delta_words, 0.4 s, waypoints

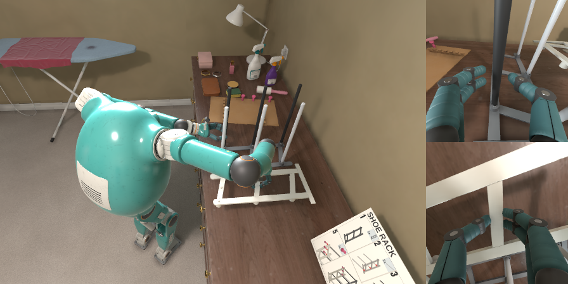R 248 997 686, -1 99 -11, -99 0 17, 16, tips 0 -18 145, 12 15 146, -12 15 146. L 99 969 994, 96 27 10, 10 -1 -99, 38, tips 0 28 146, 12 -27 147, -12 -27 147. Base. Camera 1105, 3 72 69, 100 -4 0

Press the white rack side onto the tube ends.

R up 1 tipaway 0 close 15t500537477i500468483m500467481 L left 51 up 10 away 7 cw 1 tipleft 1 open 1t500501500i500500500m500500500 B500500500
